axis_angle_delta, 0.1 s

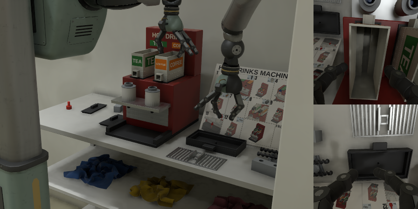R 527 -324 146, -2 2 -100, -12 99 3, 25, tips 0 -22 145, 23 103 129, 0 21 146, -23 103 129. L 607 -32 320, 0 0 -100, -7 100 0, 61, tips 0 41 145, 23 -102 130, 0 -38 146, -23 -101 130. Base. Camera -630 -861 576, 77 56 -30, 59 -81 2

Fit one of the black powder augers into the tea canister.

right position: 1.0 -1.4 -0.8; rotation: -0.25 0.04 0.97 13.5; gripper: 2.5; thumb: 0.0 0.0 0.0; index: 0.0 0.0 0.0; middle: 0.0 0.0 0.0; ring: 0.0 0.0 0.0
left position: -1.1 1.5 3.0; gripper: 6.1; thumb: 0.0 0.0 0.0; index: 0.0 -0.1 0.0; middle: 0.0 0.0 0.0; ring: 0.0 -0.1 -0.1
base: 0.0 0.0 0.0
